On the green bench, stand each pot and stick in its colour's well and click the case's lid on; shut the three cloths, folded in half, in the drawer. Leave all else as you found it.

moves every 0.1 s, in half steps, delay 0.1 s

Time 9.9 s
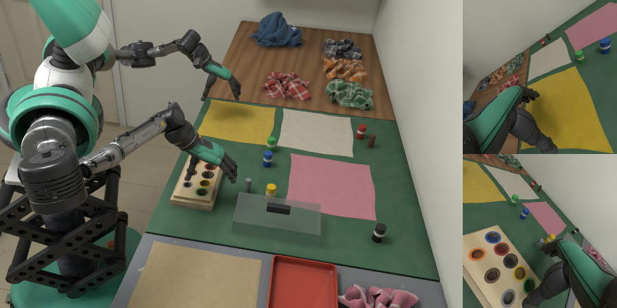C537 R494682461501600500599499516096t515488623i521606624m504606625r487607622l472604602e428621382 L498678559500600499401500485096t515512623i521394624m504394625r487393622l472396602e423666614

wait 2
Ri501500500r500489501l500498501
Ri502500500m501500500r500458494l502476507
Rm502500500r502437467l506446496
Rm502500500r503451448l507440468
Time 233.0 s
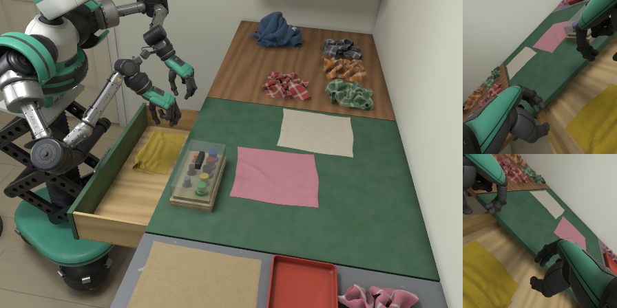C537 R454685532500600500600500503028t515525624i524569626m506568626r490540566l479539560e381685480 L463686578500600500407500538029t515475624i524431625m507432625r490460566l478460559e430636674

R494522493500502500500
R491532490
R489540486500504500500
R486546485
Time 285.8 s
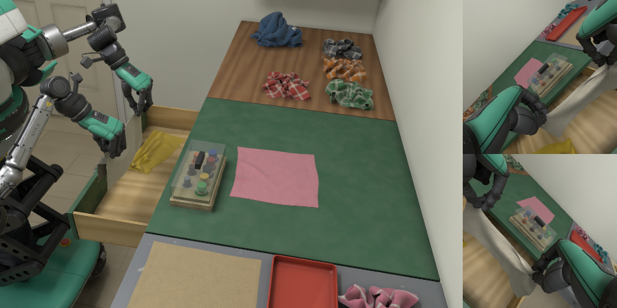C537 R430667463499600500600501503000t514534624i524545624m507547624r490543556l478542551e371666400 L438663509499600500408499538000t517457622i526447626m506449623r490458556l478458551e399629602

R491534504501500506500e490508494 L497534503501500506500
R491538504502500508500 L497536503501500506500
R491540504502500508500 L497538503501500506500
R493538504502500508500 L495538503502500508500
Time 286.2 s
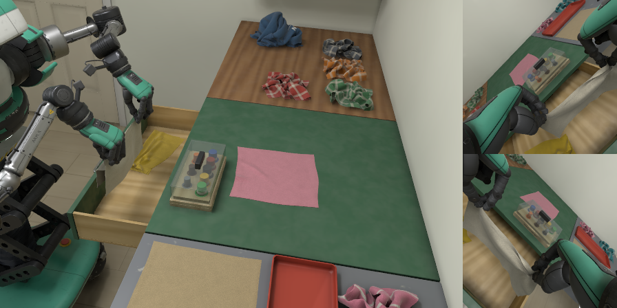C537 R428675463494600501600506503000t514534624i524545624m507547624r490543556l478542551e368667398 L437671510494600501408494538000t517457622i526447626m506449623r490458556l478458551e400632603

R491540504502500508500 L495540503502500508500
R490540502502500508500 L495540503502500508500
R490540502500500508500 L497538503500500508500
R491538504499500506500 L496536501499500506500
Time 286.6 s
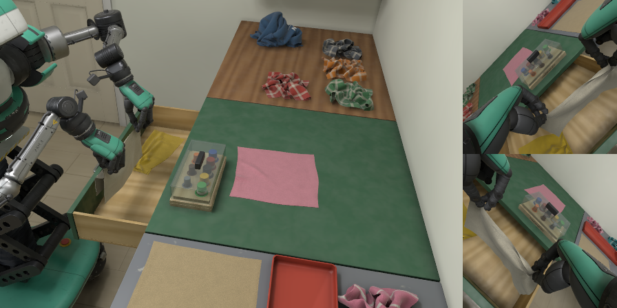C537 R426682464489599502599511503000t514534624i524545624m507547624r490543556l478542551e366670397 L436678510489599502408489538000t517457622i526447626m506449623r490458556l478458551e400634603

R491540504501500506500 L497538503501500506500
R493540504502500508500 L495540503502500508500e502508498
R491540504502500508500 L496538501502500508500e503506495
R491538504502498508500 L496536501501500506500
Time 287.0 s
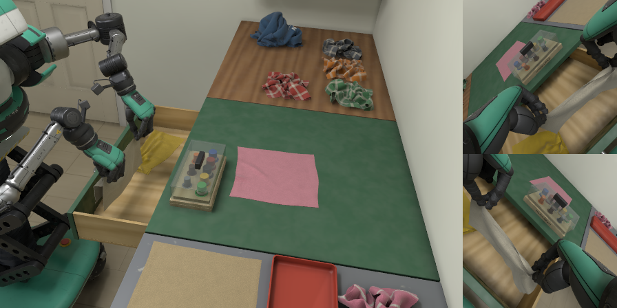C537 R424692465483599503599517503000t514534624i524545624m507547624r490543556l478542551e363674397 L435688511483599503409483538000t517457622i526447626m506449623r490458556l478458551e400637603

R490540502502500508500 L497538503501500506500
R493538504501500506500 L495538505502498508500
R493536504501500506500 L497534503502498508500
R493530504501500506500 L497530503501500506500
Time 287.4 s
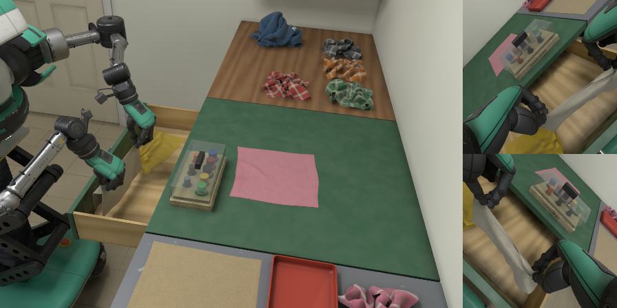C537 R422699466479598504598521504000t514534624i524545624m507547624r490543556l478542551e361676397 L434695511479598504410479537000t517457622i526447626m506449623r490458556l478458551e401640603

R494522501 L498520500
R496512501500500502500 L498512500500500502500
L498506500
hold
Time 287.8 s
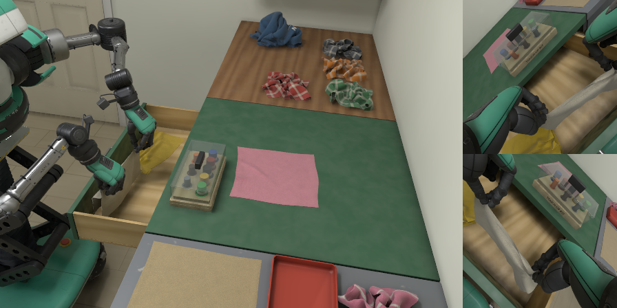C537 R421703466476597504597523503000t514534624i524545624m507547624r490543556l478542551e360678398 L433699511476597504410476537000t517456622i526447626m506449623r490458556l478458551e401642602

R500500500
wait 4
R500500500 L500500500
R502502500 L502502500
R504506501 L502506500
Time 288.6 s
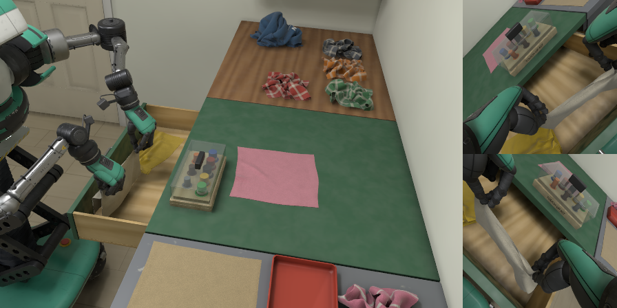C537 R421703466476597504597523503000t514534624i524545624m507547624r490543556l478542551e360678398 L433699511476597504410476537000t517456622i526447626m506449623r490458556l478458551e401642602

R506510501500500498500 L504510499500500498500
R506512499 L506512499
R508514498 L506514499500500498500
R510514498500500498500 L506516499500500498500
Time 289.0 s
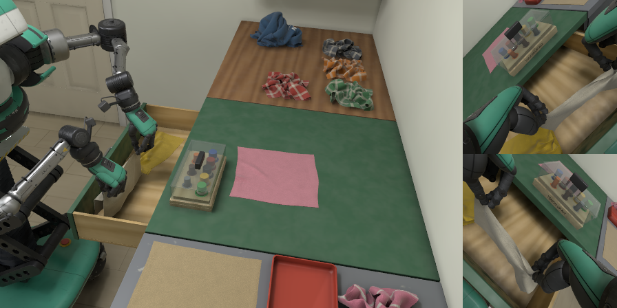C537 R422705466477597504597523503000t514534624i524545624m507547624r490543556l478542551e360679398 L434701511477597504410477537000t517456622i526447626m506449623r490458556l478458551e401643602

R510512500 L506516499
R510512498499500496500 L506514501499500496500
R510512498 L506512499
R512512497499500496500 L508512498499500496500
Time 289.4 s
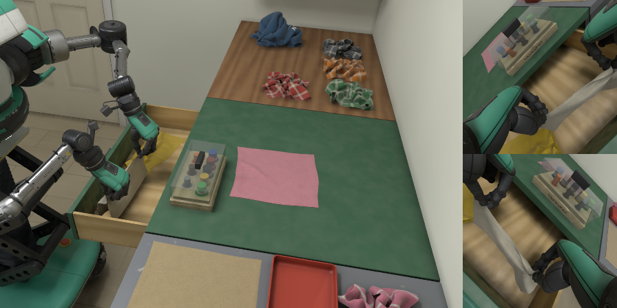C537 R425709465479598504598521503000t514534624i524545624m507547624r490543556l478542551e359680398 L436704511479598504410479537000t517456622i526447626m506449623r490458556l478458551e401644602

R512512497 L508514498499500496500
R512512497499500496500 L510514498499500496500
R512512499499500496500 L510512498499500496500e502498498
R512512499499500494500 L512512499499500494500
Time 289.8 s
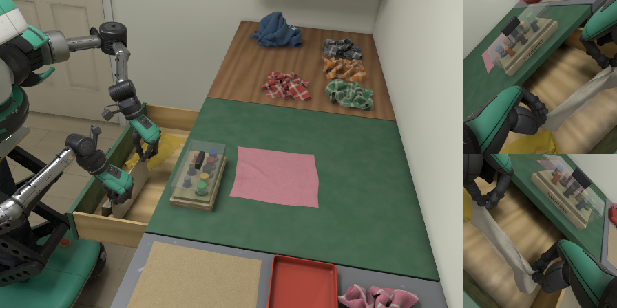C537 R428711465481598503598519503000t514534624i524545624m507547624r490543556l478542551e359680399 L438707510481598503409481538000t517457622i526447626m506449623r490458556l478458551e402645601

R514510497499500494500 L512510499498500492500
R514510497500500492500 L512512497499500494500
R516508496500500492500 L514512497498500492500
R516508496498500492500 L514512497498500492500
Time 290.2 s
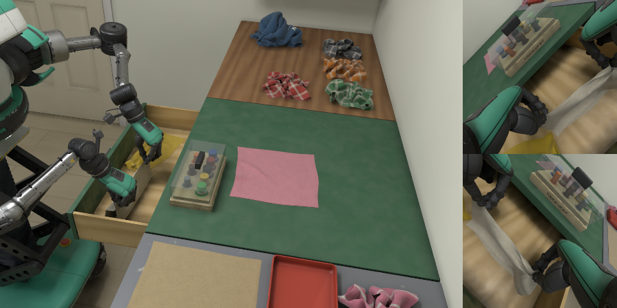C537 R431714464486599503599514503000t514534624i524545624m507547624r490543556l478542551e358681399 L441710510486599502409486538000t517457622i526447626m506449623r490458556l478458551e402646601

R516510496499500494500 L512512499499500494500
R514510499499500494500 L512510499499500494500
R514510499498500492500 L514510497498500492500
R516510498498500492500 L514510497498500492500
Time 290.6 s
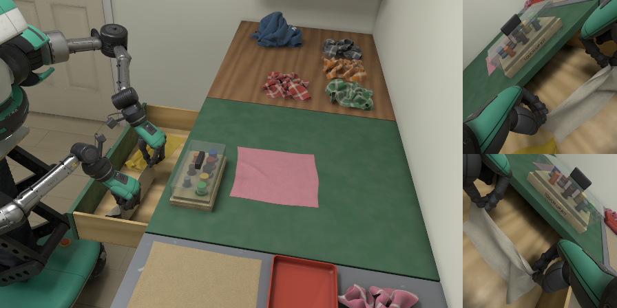C537 R434716464490599501599510503000t514534624i524545624m507547624r490543556l478542551e358682399 L444712510490600501408491538000t517457622i526447626m506449623r490458556l478458551e402648600

R516510496498500492500 L512512497500500492500
R516508496500500492500 L512512497500500492500
R514508497500500492500 L512512497498500492500
R514508497498500492500 L512510499498500492500
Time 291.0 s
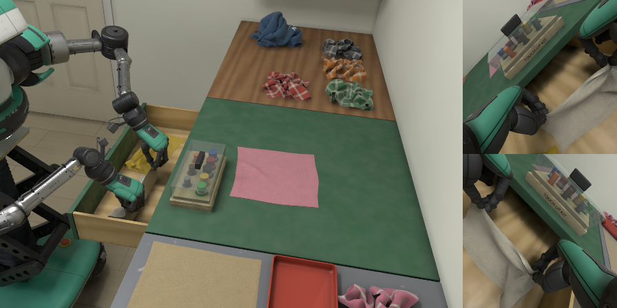C537 R438718463496600501600504503000t514534624i524545624m507547624r490543556l478542551e358682399 L447715509496600501408496538000t517457622i526447626m506449623r490458556l478458551e402649600

R512508497498500492500 L510508500499500494500
R508506498 L508506498499500496500
R504504499 L504504499
R502502500500500498500
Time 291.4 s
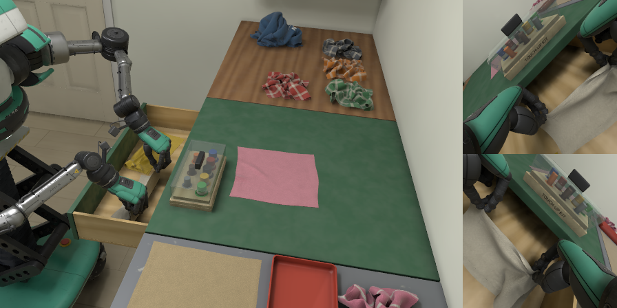C537 R440719463500600500600500503000t514534624i524545624m507547624r490543556l478542551e357683400 L449717509499600500408500538000t517457622i526447626m506449623r490458556l478458551e402650599

R500500500
hold
hold
hold
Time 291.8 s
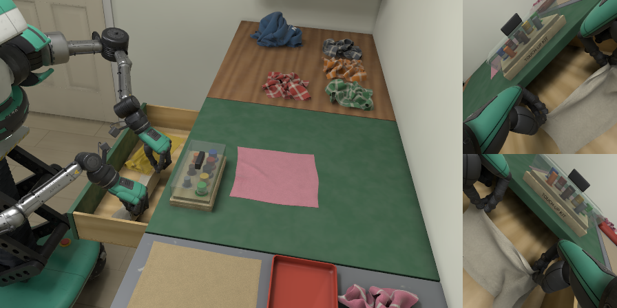C537 R440720463500600500600500503000t514534624i524545624m507547624r490543556l478542551e357683400 L449717509500600500408500538000t517457622i526447626m506449623r490458556l478458551e402650599

R500500500 L502500500500500498500
R502500500 L502502500
R504502499500500498500 L504506499500500498500
R506504499499500496500e502496498 L506508499499500496500
R508506498499500494500 L508512498499500494500
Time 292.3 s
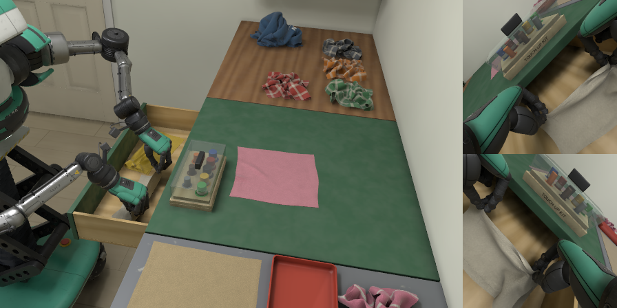C537 R441720463501600500600499503000t514534624i524545624m507547624r490543556l478542551e357683400 L450718509501600500408501538000t517457622i526447626m506449623r490458556l478458551e402651599

R512506497498500492500 L508512498498500492500
R510508500498500492500 L508512498498500492500
R510508500499500494500 L508512498498500492500
R510508498499500494500 L510514500498500492500
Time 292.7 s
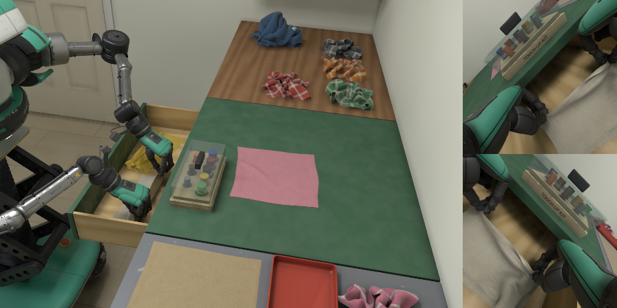C537 R443721462506600498600494503000t514534624i524545624m507547624r490543556l478542551e357683399 L451720508506600499408506538000t517457622i526447626m506449623r490458556l478458551e402653599

R510508498500500492500 L510514500499500494500
R508508498500500492500 L508514498499500494500e503504495
R508508498498500492500 L506512499498500492500
R508508498499500494500 L506512499500500492500
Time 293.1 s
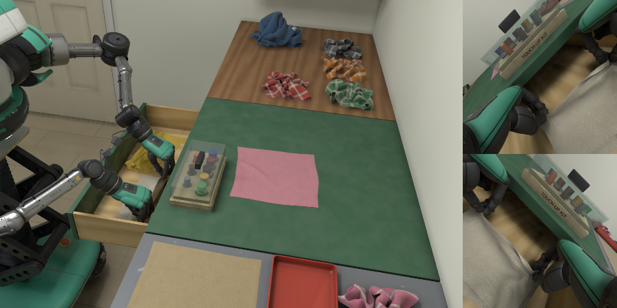C537 R445723462511599498599490504000t514534624i524545624m507547624r490543556l478542551e356684400 L454723508510599498408510538000t517457622i526447626m506449623r490458556l478458551e403654598

R508508498499500494500 L506512499501500494500
R508508498499500494500 L506512499499500494500
R506508499499500494500 L506514499499500494500
R506508499499500494500 L504514501499500494500
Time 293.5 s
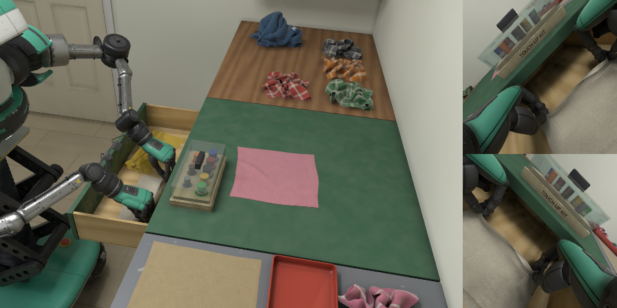C537 R447725461515599497599485504000t514534624i524545624m507547624r490543556l478542551e356685400 L455726507515599497409515538000t517457622i526447626m506449623r490458556l478458551e403656598

R504508499499500494500 L504510499499500494500
R504506499 L502506500
R502502500500500498500 L502504500
hold
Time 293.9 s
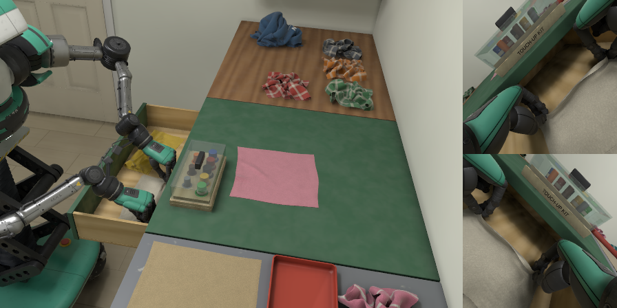C537 R448727461518598496598482504000t514534624i524545624m507547624r490543556l478542551e355686400 L456728507518598497409518538000t517457622i526447626m506449623r490458556l478458551e402658597

L500500500
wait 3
R500500500t503525490i496492496m498492495r500500501 Lt501481492i495513495m499506497
Rt502512496i500504500m499504499r500499502l501498502 Lt500495497i497502498m500497499r500501502l501502502
Rt501497500i501518502m500516501r500499505l501498505 Lt499512501i500488501m501486502r500502505l500501504
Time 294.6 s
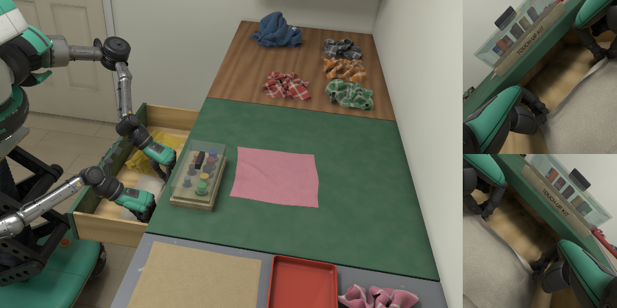C537 R448727461518598496598482504000t514534624i523545624m507547624r490543556l478542551e355686400 L456728507518598496409518538000t517457622i525447626m506449623r490458556l478458551e402658597

Rt501490501i502521501m500517501r500498505l501498507 Lt499518502i500485500m501483503r500502509l500501505
Rt500487502i500518501m499517502r500499504l500499506 Lt499520502i499486499m501486502l500501504
Rt500492501i499508500m499509501 Lt499510501i499494499m500494500l500500502
Rm499503501r500500502 Lm500499500r500500502l501500502
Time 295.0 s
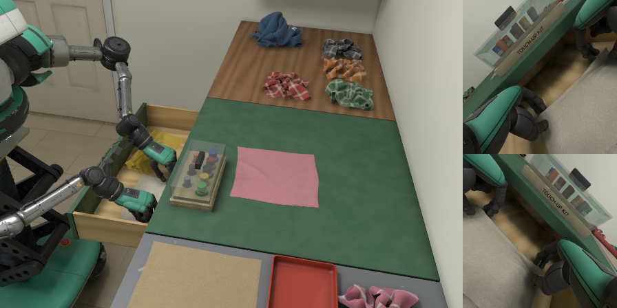C537 R448727461518598496598482504023t515528624i524566626m507565625r490541562l479539558e355686400 L456728507518598496409518538024t516472624i524433626m506433625r490460564l478460556e402658597

Rr500500502 Lt500499500
Rr500500502 Lt500499500
Rr500500502 Ll500500501
R500498500500500498500t500501500
Rr500499501 L500498500500500498500
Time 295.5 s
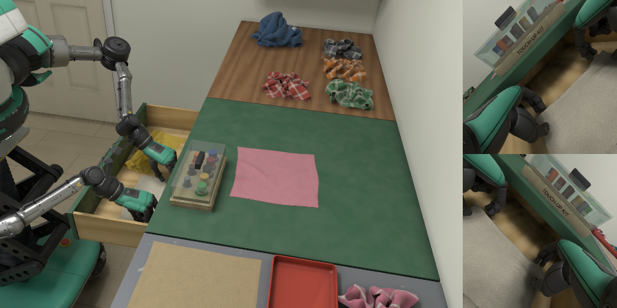C537 R448727461518598496598482504028t515525625i523568625m506568626r490541565l479539559e355686400 L456728507518598496409518538028t515475624i524432625m506432625r490460566l478460559e402658597

R502500500499500496500 L502498500499500496500l501501501
R502500500501500494500 L504498499499500494500
R504500499501502494500 L504498499498500492500
R506498499498502492500 L506498499498500492500
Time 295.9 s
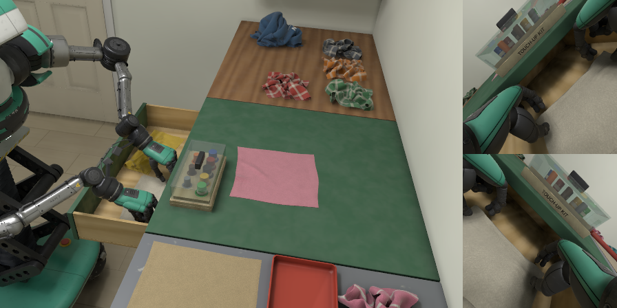C537 R449727461522598496598478504027t515526625i523568625m506568626r490540566l479539559e354687400 L457728507521598496410521538028t515475624i524432625m506432625r490460566l479461560e402658597

R506496499498500490500 L506498499498500492500
R506498499498498490500 L506498499498500490500
R506498499498500490500 L506496499498500490500
R504498499498500492500 L506496499498500490500
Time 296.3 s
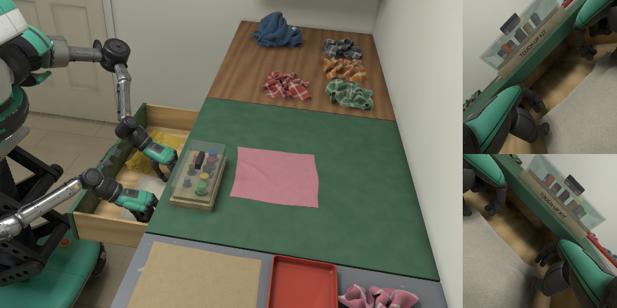C537 R451726461529596494596471504027t515526625i523568625m506568626r490540566l479539559e353688401 L459728507528596494412528537028t515475624i524432625m506432625r490460566l479461560e402660598

R504498501498500492500 L508496498500500490500
R506498499498500490500 L506498501500500490500
R506500499500500490500 L506498499498500492500
R506498499500500490500 L506498499498500492500
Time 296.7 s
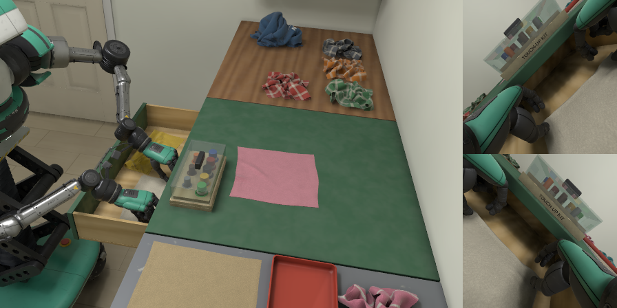C537 R452726461534594493594466504027t515526625i523568625m506568626r490540566l479539559e352688401 L460727507534594494414534537028t515475624i524432625m506432625r490460566l479461560e401661597

R506498499498500492500 L508496498498500490500
R506498499498500492500 L508496498498500490500e502500498
R506500499498500490500 L508494498498500490500
R508498498498500490500m501501500 L510492498498498492500m500498500
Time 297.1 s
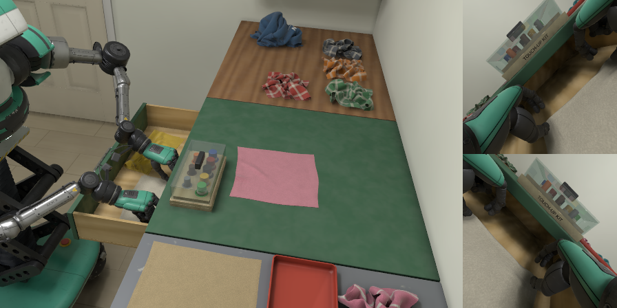C537 R453726460540591493592461505027t515526625i523568625m506568626r490540566l479539559e351689401 L461727506540591492416540537028t515475624i524432625m506433625r490460566l479461560e401663597

R506496499498500492500e500498500 L510490498498498492500
R506496499501500494500e502496498 L510490500500500492500m500496500
R506496499499500494500m500502500 L510488500501500494500m500495501
R506494499499500496500 L510488498499500496500
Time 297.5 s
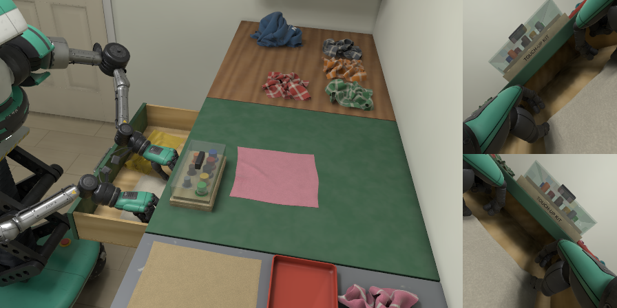C537 R455726460545589492589455505027t515526625i523568625m507567625r490540566l479539559e351690401 L462728506545589492418545536027t515475624i524432625m506435624r490460566l479461560e401664597

Rm500503500 Lm500494501
Rm500504500
Lm499493501
Rm500505500
hold
Rm500505501 Lm500494501
